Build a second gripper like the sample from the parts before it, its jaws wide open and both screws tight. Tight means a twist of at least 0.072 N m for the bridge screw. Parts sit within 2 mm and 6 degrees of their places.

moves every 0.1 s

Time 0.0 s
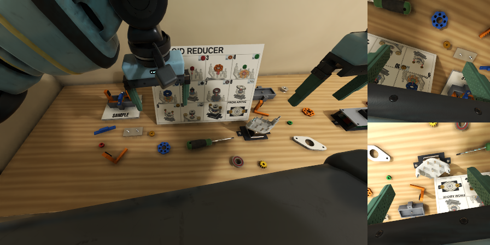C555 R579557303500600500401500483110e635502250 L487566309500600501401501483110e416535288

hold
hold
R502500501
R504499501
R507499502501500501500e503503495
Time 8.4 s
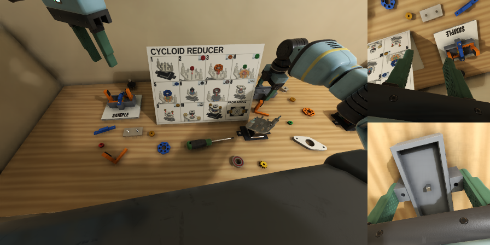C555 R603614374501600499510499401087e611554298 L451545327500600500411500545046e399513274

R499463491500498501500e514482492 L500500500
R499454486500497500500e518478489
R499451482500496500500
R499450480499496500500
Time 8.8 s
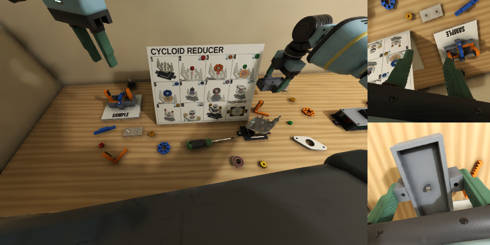C555 R603595368501600500515500401087e619546293 L451546327500600500411500545046e399513274

R498450479499496500500
R498458474500496501500
R498467467500495501500
R497480459499494500500
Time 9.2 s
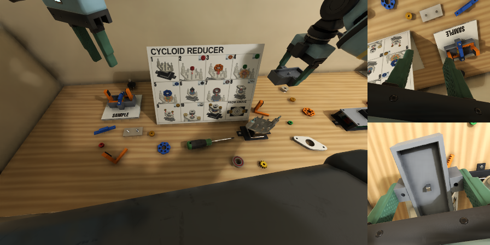C555 R602578356501600500522500402087e627541286 L451545327500600500411500545046e399513274

R496492452499494500500e526498468
R495498448499494500500e527499463
R492500450499493501500
R483501458499493501500
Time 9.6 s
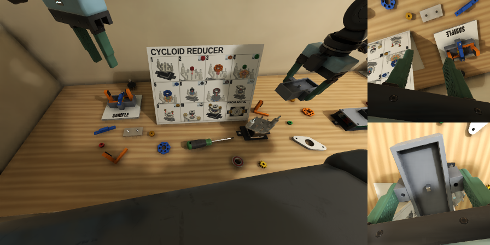C555 R599578334501600500531500405087e638541272 L451546327500600500411500545046e399513274

R472500470499493500500
R460500482499494500500
R451500491499494500500
R447500494499493501500e483498527
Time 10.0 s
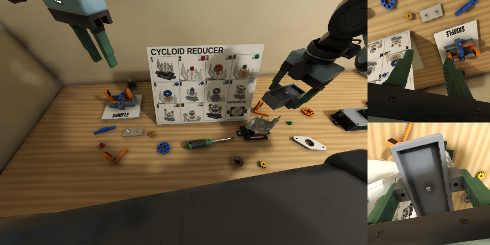C555 R581578327501600499540499408087e636541274 L451546327500600500411500545046e399513274

R446499494500493501500e478496530
R447499495500494500500e477497530
R446499495500493500500e472496532
R446500495500493500500
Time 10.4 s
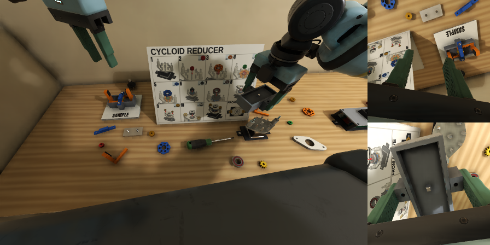C555 R558577324501600500549499413087e626539287 L451546327500600500411500545046e399513274

R446499494500493501500
R446501494500494501500
R447503495500494500500
R450510495500494500500e461501524
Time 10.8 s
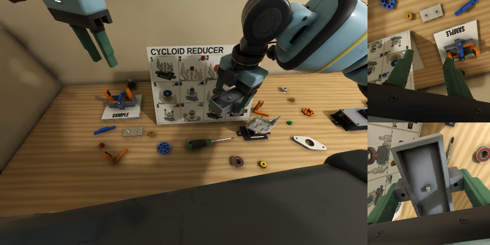C555 R537578322501600500557499418087e609539300 L451546327500600500411500545046e399513274

R452517495500494501500e462503520
R454523495500494501500e464508517
R456528496501494500500
R458529496501494500500
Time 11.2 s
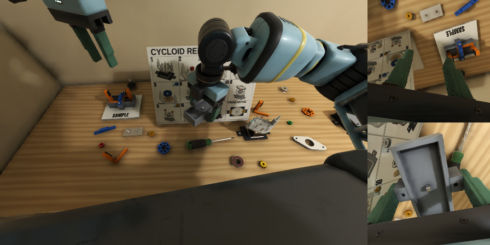C555 R514590320501600500565500424087e592543308 L451546327500600500411500545046e399513274

R462526496500495500500
R471519497500496501500
R482512498
R492505500
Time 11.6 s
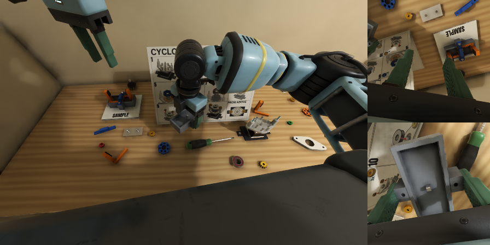C555 R504597318500600500568500427087e581548311 L451546327500600500411500545046e400513274

hold
hold
hold
B499502500
B498506500
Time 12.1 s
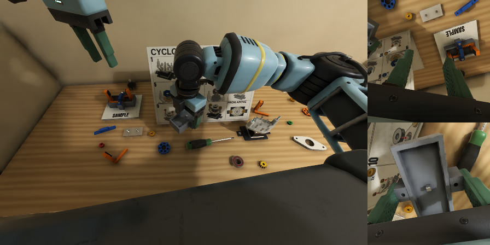C555 R503597318500600500568500427087e580548311 L451546327500600500411500545046e399513274

B495513500
B492520500
B490526500
B489529500
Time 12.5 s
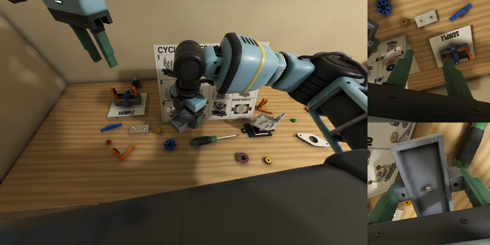C555 R503597318500600500568500427087e580548311 L451546327500600500411500545046e399513274

B488532500
R500500500 B487533500
B487533500
B488531500
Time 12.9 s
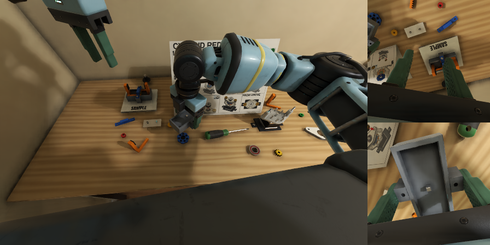C555 R503597318500600500568500427087e580548311 L451546327500600500411500545046e400513274

B490528500
B491523500
B493518500
B496511500
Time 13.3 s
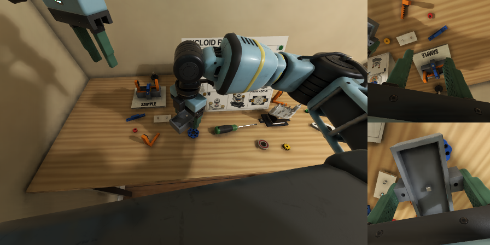C555 R503597318500600500568500427087e581548311 L451546327500600500411500545046e400513274

hold
hold
hold
hold
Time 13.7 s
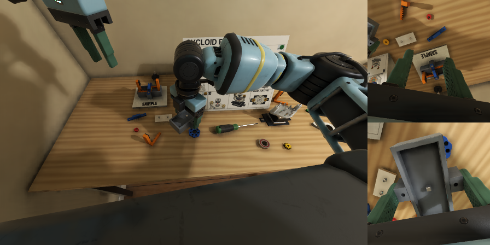C556 R503598318500600500568500427087e580548311 L451546327500600500411500545046e399513274

hold
hold
hold
hold
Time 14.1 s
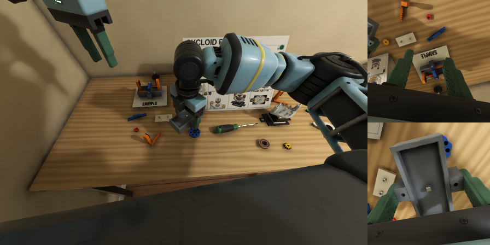C555 R503598318500600500568500427087e580548311 L451546327500600500411500545046e399513274

R498502495500503500500
R495505490500507500500
R490510481500513500500
R486515473500519500500
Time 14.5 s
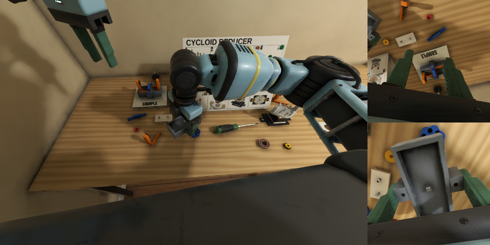C555 R501600314500600500560500420087e579550311 L451546327500600500411500545046e399513274

R484519468500521499500
R485520469500520500500
R488519476500516500500
R492518485499511500500
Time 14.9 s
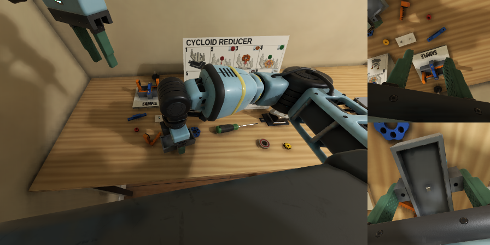C555 R494609300500600500533500405087e572556312 L451546327500600500411500545046e399513274

R496514493499506500500
R499508498
R500503500
hold
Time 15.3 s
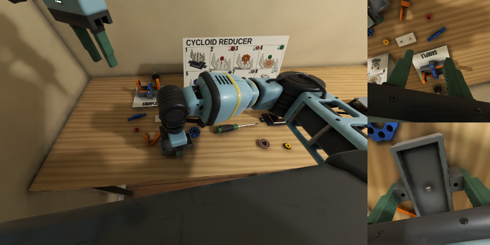C555 R494613299500600499529500404087e571559311 L451546327500600500411500545046e399513274

hold
hold
R500504500
R500508500501500500500
R501511500
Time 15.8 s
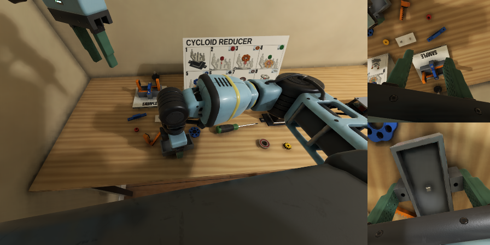C555 R494615299500600500529500404087e571560311 L451546327500600500411500545046e399513274

R501511500
R500508500
R500505500
hold
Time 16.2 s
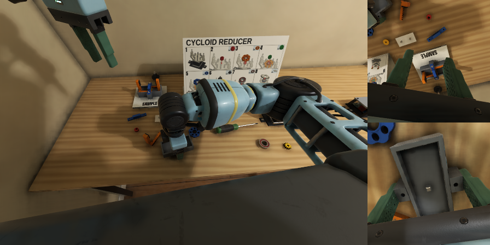C555 R494618299500600500529500404087e571562311 L451546327500600500411500545046e399513274

hold
R500504500500500500522
hold
hold
